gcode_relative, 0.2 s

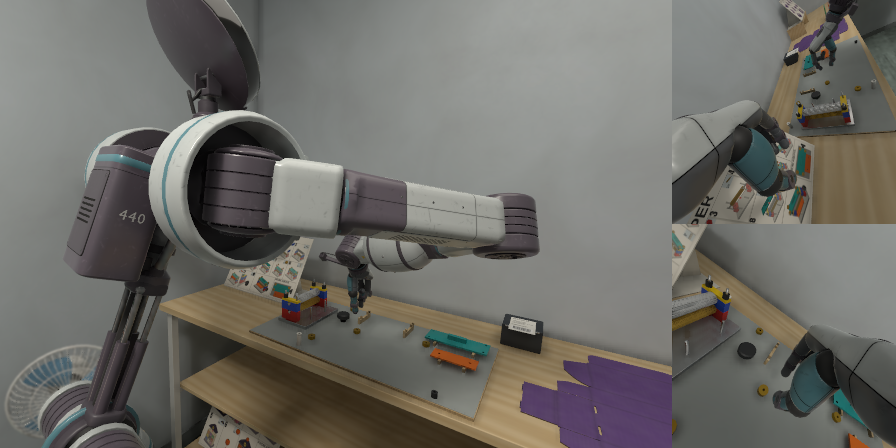R 626 16 120, 3 2 -100, 96 27 3, 15, tips 21 34 153, 23 83 155, 9 54 93. L 583 515 265, 1 0 -100, -65 76 0, 40, tips 22 -28 153, 30 -88 155, 6 -88 154. Camera -242 -659 550, 73 67 -14, 68 -73 4

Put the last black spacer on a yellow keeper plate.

T1 G91 G1 X-13.9 Y-42.7 Z-5.9 A-0.1 B0.1 C1.2 S14.4
T2 G91 G1 X-0.1 Y0.2 Z0.0 A0.0 B0.0 C0.0 S40.2
